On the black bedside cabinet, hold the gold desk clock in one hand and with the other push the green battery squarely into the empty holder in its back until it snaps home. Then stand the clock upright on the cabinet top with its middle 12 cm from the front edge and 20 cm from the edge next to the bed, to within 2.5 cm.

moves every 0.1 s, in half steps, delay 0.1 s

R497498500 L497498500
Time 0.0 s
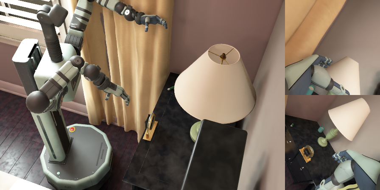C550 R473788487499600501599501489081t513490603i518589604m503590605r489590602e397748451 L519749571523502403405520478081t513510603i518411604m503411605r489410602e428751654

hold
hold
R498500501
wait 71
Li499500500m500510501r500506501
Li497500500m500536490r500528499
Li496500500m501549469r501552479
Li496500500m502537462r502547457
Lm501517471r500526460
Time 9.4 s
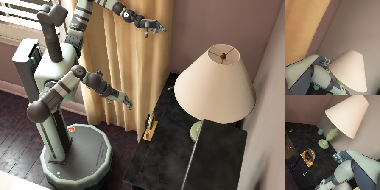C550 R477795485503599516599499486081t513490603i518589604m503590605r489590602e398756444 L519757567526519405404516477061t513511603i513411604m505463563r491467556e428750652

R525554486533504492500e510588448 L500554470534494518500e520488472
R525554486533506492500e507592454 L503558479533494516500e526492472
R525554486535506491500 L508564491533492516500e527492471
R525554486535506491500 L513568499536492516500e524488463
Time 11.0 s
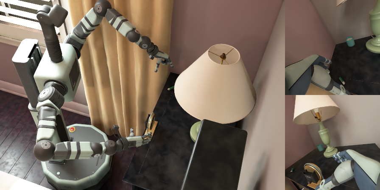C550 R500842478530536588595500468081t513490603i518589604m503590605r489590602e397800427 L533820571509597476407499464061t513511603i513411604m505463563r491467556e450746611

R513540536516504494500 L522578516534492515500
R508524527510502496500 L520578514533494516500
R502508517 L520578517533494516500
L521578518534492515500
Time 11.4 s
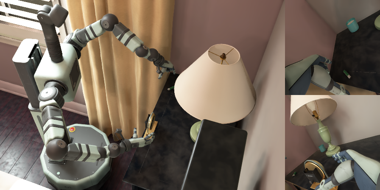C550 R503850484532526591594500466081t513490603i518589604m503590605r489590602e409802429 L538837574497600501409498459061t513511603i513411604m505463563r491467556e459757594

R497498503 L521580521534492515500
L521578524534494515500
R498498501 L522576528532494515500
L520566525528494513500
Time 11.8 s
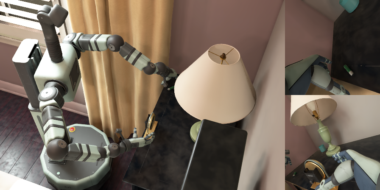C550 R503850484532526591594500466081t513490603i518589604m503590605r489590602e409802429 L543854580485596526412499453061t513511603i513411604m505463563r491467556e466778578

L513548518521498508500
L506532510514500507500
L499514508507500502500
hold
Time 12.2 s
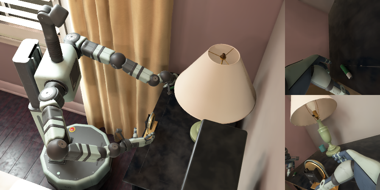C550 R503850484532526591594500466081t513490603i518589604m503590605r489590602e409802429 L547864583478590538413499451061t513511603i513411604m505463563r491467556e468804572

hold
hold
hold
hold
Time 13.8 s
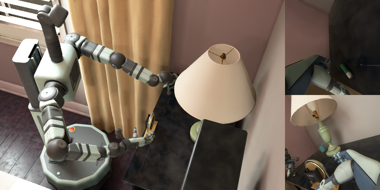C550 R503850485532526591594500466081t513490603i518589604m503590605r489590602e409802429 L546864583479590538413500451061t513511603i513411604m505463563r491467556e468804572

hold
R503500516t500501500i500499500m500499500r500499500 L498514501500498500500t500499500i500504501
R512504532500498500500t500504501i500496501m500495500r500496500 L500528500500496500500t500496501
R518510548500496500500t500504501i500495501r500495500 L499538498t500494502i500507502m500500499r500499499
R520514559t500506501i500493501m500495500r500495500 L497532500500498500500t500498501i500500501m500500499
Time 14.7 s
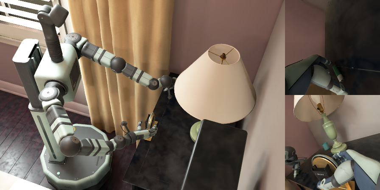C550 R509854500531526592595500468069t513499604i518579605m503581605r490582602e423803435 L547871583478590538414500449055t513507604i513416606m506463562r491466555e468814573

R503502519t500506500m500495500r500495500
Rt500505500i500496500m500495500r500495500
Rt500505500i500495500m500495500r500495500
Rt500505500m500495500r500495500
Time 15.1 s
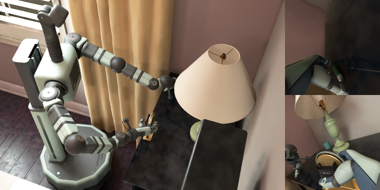C550 R511855504531526592595500468057t513505604i518574605m503575605r490575602e427804437 L547871583478590538414500449055t513507604i513416606m505463563r491466556e467814573

Rt500505500i500495500m500495500r500495500
Rt500505500i500495500m500495500r500495500
Rt500505500i500495500m500495500r500495500
Ri500495500m500495500r500495500
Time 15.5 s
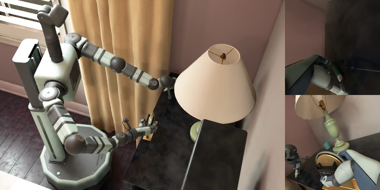C550 R511855504531526592595500468046t513510604i517568605m504569605r490569602e427804437 L547871583478590538414500449055t513507604i513416606m505463563r491466556e467814573

Rt500504500i500495500m500495500r500495500
Rt500504500i500495500m500495500r500495500
Rt500504500i500499500m500495500r500495500
Rt500504500i500501500m500495500r500495500
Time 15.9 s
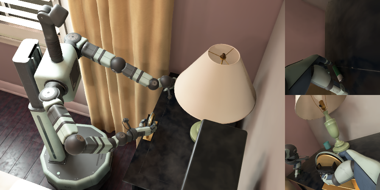C550 R511855504531526592595500468035t513515604i517563606m504563605r490563602e427804437 L547871583478590538414500449055t513507604i513416606m505463563r491466556e467814573

Rt500501500i500498500m500499500r500494500
Rt501512498i500492499m500497499r500498499 L494498502
Rt502524493i500485496m500494497r500497499
Rt503531489i500483495m500492497r500495499
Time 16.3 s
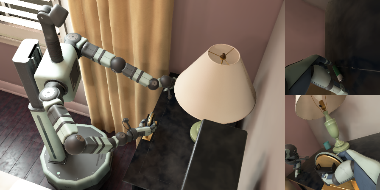C550 R511855504531526592595500468032t513516605i517560605m504560605r490559603e427804437 L547871583478590538414500449055t513507604i513416606m505463563r491466556e467814573

Rr500495499
Rt502530490i499482495m500491498
Rr501494499 Lt500496500i500502500
Rt502530489 L498500504t500493500i500505500
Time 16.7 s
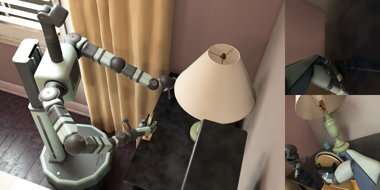C550 R511855504531526592595500468029t513518604i518559605m503560605r489559602e427804437 L547871583478590538414500449055t513507604i513416606m505463563r491466556e467814573

L498500504500498500500t500490500i500508500
L497500505t500490500i500506499
Lt500489500
Lt500490500i500504499
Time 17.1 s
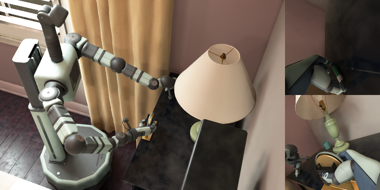C550 R511855504531526592595500468029t514518604i517559605m503559605r490559602e427804437 L547871583477590538415500448040t513497605i513426607m505463563r491466556e468815574

Lt500497500i500507500
Lt500498500i500503500
Li500501500m500500499
Lt500493499i500504499m500500498r500500498
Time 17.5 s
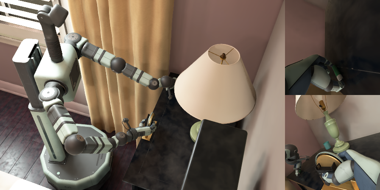C550 R511855504531526592595500468029t514518604i517559605m503559605r490559602e427804437 L547872583477590538414500448032t513491605i513430606m505463563r491466556e468815574

Lt501489499i501509499m500500497
Li501510499m500500497r500500497
Lt501488498i501512499m500500497
Lm500500497r500500498
Li500512499r500500498
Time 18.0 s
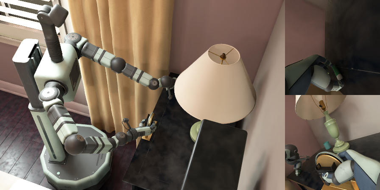C550 R511855504531526592595500468029t514518604i517559605m503559605r490559602e427804437 L547872583477590538414500448029t513488604i513430605m505463559r491466553e468815574

Lt500488499m500500497r500500498
Rt500530489
Lm500500498r500499498
Lm500500498r500499498
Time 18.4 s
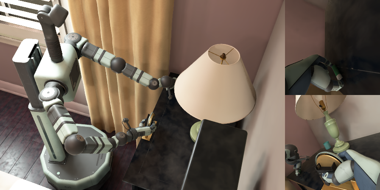C550 R511855504531526592595500468029t514518604i517559605m503559605r490559602e427804437 L547872583477590538414500448029t513488604i512430605m505463556r491466551e468815574

R500492503 L494490502500504500500
R498480501 L494478502499510498500m500499498r500499498
R504466499500496500500 L494460505499514498500
R513456494500490497500 L488442508500520500500
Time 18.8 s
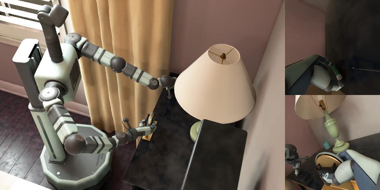C550 R511854504531526592595501468029t512518604i517559605m503559605r490559603e426803436 L547870583479590538413500451029t513488605i512430605m505463553r491465548e468811572

R525456489500486497500 L487432506500526500500
R538466483500478500500 L484420500499532498500
R550476478500474500500 L483412499499536498500
R548486476500474500500 L485410498500538500500
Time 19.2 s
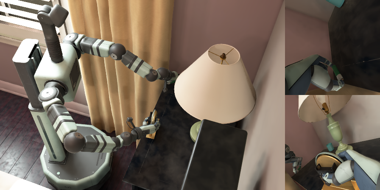C550 R516846502521525594598500479029t512518604i517559605m503559605r490559603e428799437 L546856583486590542405500468029t513488605i512430605m505462553r491464547e468786576

R541488480500478500500 L485414495500538500500
R528488486499484498500 L481426487498538501500
R516490494499490498500 L476440476498536501500
R506494498 L471460458500536500500
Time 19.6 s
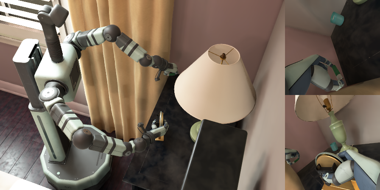C550 R525845497505526597600500495029t512518604i517559605m503559605r490559603e435801443 L543839581499590544400500496029t513488605i512430605m505462553r491464547e461763583

L470478441500538500500
Rt503531489m501491497r500494498 L469488434500538500500
L467490433500536500500
L466490434497536500500
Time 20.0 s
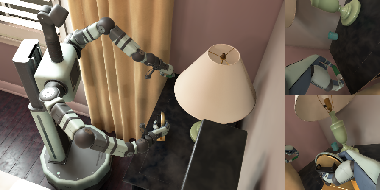C550 R526844496503526597600500497029t512518604i517559605m503559605r490559603e437802443 L538833570511589543403500524029t513488605i512430605m505462553r491464547e454754584

L466490434497538500500
L466490434500538500500
L466490434500538500500
L466490434500538500500
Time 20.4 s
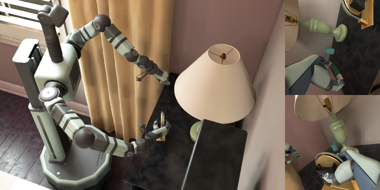C550 R526844496503526597600500497029t512518604i517559605m503559605r489559602e437802443 L531831555522590539413500550029t513488605i512430605m505462553r491464547e450750584

R497496503 L467488436499536498500t499488498i502513499r500500499
L467488436497536500500
L467490436498538501500
L467490436500538500500
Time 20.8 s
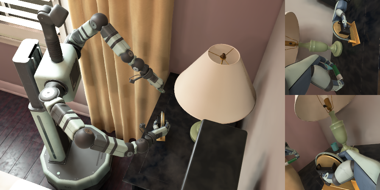C550 R526844496503526597600500497029t512518604i517559605m503559605r489559602e437802443 L524829540532590531430500572029t512488604i513430605m505462553r491464547e447748583

L467488436499538498500
L467488436499538498500
L469490434500538500500
L470492436500536500500
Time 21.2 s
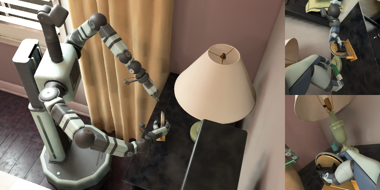C550 R526844496503526597600500497029t512518604i517559605m503559605r489559602e437802443 L518827526540589521453500588029t511488604i513430605m505462553r491464547e445747582

L477492435499536498500t502488499
L491498439500538500500
L509506441500538500500
L523512448499534498500
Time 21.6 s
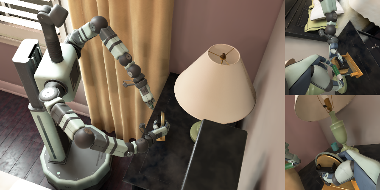C550 R526844496503526597600500497029t512518604i517559605m503559605r489559602e437802444 L514826513544589511476500597030t512488604i513430605m505462553r491464547e447750579

L528512454497530500500
L523508466498522501500
Rt504531489 L514506480500514500500
L505500493
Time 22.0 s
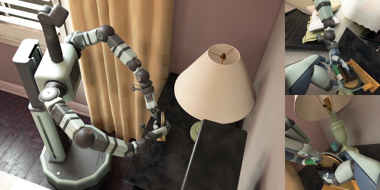C550 R526845496503526597600500497029t512518604i517559605m503559605r489559602e437802444 L519829500544590500500500600030t512488605i513430605m505462553r491464547e455761575

L498498501499502498500
hold
hold
hold
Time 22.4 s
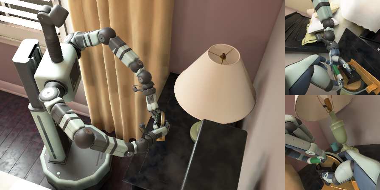C550 R526844496503526597600500497029t513518604i517559605m504559605r489559602e437802443 L520830498544590498504500600030t512488605i513430605m505462553r491464547e456763574

hold
Lt502487498i500512499
L498496501
hold
R496496501
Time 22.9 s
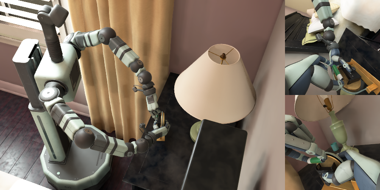C550 R526844496503526597600500497029t513518604i517559605m504559605r489559602e437802443 L520830498544590498504500600029t513488605i513430605m505462553r491464547e456763574

hold
hold
L500504503
L505514503501502502500
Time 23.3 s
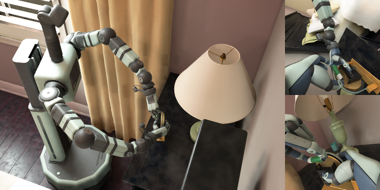C550 R526844496503526597600500497029t513518604i517559605m504559605r489559602e436802443 L521830498544590498504500600029t513488604i512430605m505462553r491464547e456763574

L510518502
L511520504500502503500
L507512505500502503500
L501504504
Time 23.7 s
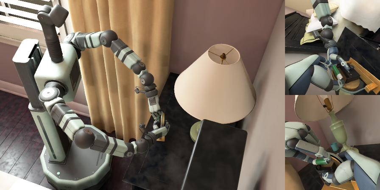C550 R526844496503526597600500497029t513518604i517559605m504559605r489559602e436802443 L522833498544590498505499600029t514488604i512430605m505462553r491464547e459768574

hold
hold
hold
L498500501502500499500t500488498
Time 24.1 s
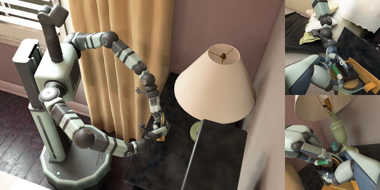C550 R525844496503526597600500497029t513517604i517559605m504559605r489559602e436802443 L523834498542591498506499600029t514488604i512430605m505462553r491464547e459769573

L497502500
L497504500503500500500
L497504503
L498504504
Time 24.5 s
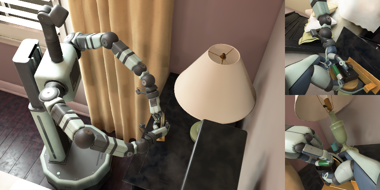C550 R526844496503526597600500497029t513517604i517559605m504559605r489559602e436802443 L523835498543591499506498600029t513488604i512430605m505462553r491464547e459769572

Rt502531489r500495499 L498504504
hold
L495500504
hold
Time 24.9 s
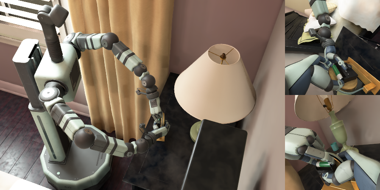C550 R526845496503526597600500497029t513518604i517559605m503559605r489559602e436802443 L524836498542591500506498600029t513488604i512430605m505462553r491464547e460770572

hold
R497494503 Lt499491499i501510499
Lt500497500i501503500
Lt500501500i500499500
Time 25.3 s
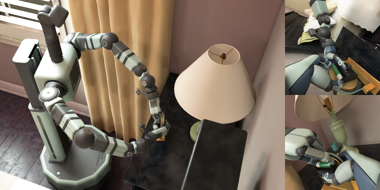C550 R526844496503526597600500497029t513518604i517559605m503559605r489559602e436802443 L523836498542591500506498600030t513488604i512430605m505462553r491464547e459770572

hold
Lt500501500i500499500
Lt500501500i500499500
Lt500503500i500497500
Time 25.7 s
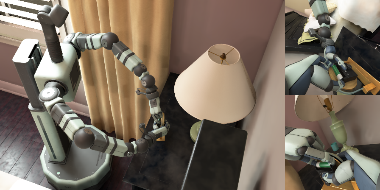C550 R526844496503526597600500497029t512518604i517559605m503559605r489559602e436802443 L523836498542591500506498600032t513490604i512428605m505462553r491464547e459770572

Li500497500
Lt500503500i500497500
Lt500501500
L497496503
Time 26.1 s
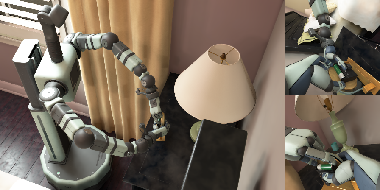C550 R526844496503526597600500497029t512518604i517559605m503559605r489559602e436802443 L523836498542591500506498600037t513493604i512425605m505462553r491464547e459770572

L494486502i500501500
L490474504
L490478504t499501500i500502500m500501503r500501503
Li500502500m500501506r500502505
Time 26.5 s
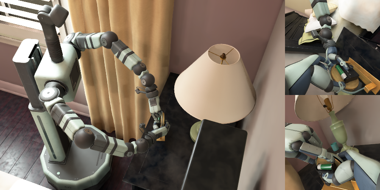C550 R526844496503526597600500497029t512518604i517559605m503559605r489559602e436802443 L523833498543590500506498600037t513493604i512426605m505462553r491464547e459768573

Lm500502506r500502506
Lm500500505r500501505
Lm500500504r500500504
L497498503t513495501i501492499m500500507
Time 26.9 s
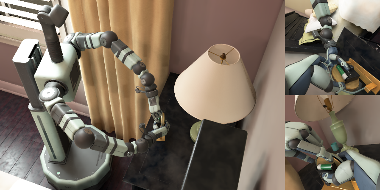C550 R526844496503526597600500497029t512518604i517559605m503559605r489559602e436802443 L523833498542591500506498600036t513494604i512427605m505464560r491466553e458768573

Lt536474495i503477495m499490529r500501514
Lt546453481i506464486m498454544r498479541
Lt531440466i507468483m499416523r495435540
Lt502442462i507476482m500419494r494418515
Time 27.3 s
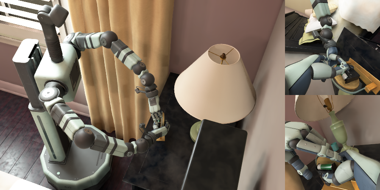C550 R526844496503526597600500497029t512518604i517559605m503559605r489559602e436802443 L522833498542591500506498600031t556462595i516398597m504439602r490460585e458768573

Lt487461474r496437490
Lt487482488i502496496m500490493
Lt493499501i498505506m500506505r500491493
Lt496512509i493532521m499540517r501515509
